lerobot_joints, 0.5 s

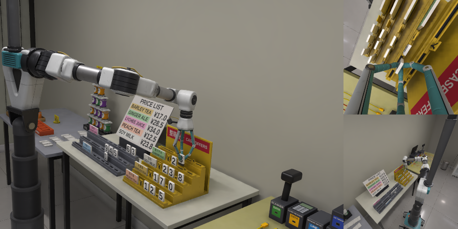R joints 63 84 -79 89 87 -75 20, 432 -657 173, -2 0 -100, 97 -25 -2, 4, tips 0 -13 199, 6 3 198, -5 3 199. Torso joints 523. Base. Camera -898 -1525 774, 79 56 -24, 59 -80 6
{"j1.pos": 63.1, "j2.pos": 84.0, "j3.pos": -78.9, "j4.pos": 88.9, "j5.pos": 87.3, "j6.pos": -75.4, "j7.pos": 19.8, "grip.pos": 2, "thumb_x.pos": 0.0, "thumb_y.pos": -12.5, "thumb_z.pos": 199.4, "index_x.pos": 6.2, "index_y.pos": 3.2, "index_z.pos": 198.5, "middle_x.pos": -4.9, "middle_y.pos": 3.2, "middle_z.pos": 198.8, "t1.pos": 523.2, "forward.pos": 0.0, "left.pos": 0.0, "turn_left.pos": 0.0}

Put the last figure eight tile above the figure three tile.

{"j1.pos": 63.0, "j2.pos": 84.0, "j3.pos": -79.1, "j4.pos": 89.1, "j5.pos": 87.1, "j6.pos": -75.0, "j7.pos": 20.1, "grip.pos": 0, "thumb_x.pos": 0.0, "thumb_y.pos": 0.8, "thumb_z.pos": 194.8, "index_x.pos": 3.2, "index_y.pos": -5.8, "index_z.pos": 195.5, "middle_x.pos": 1.1, "middle_y.pos": -8.2, "middle_z.pos": 194.9, "t1.pos": 523.2, "forward.pos": 0.0, "left.pos": -0.1, "turn_left.pos": 0.0}
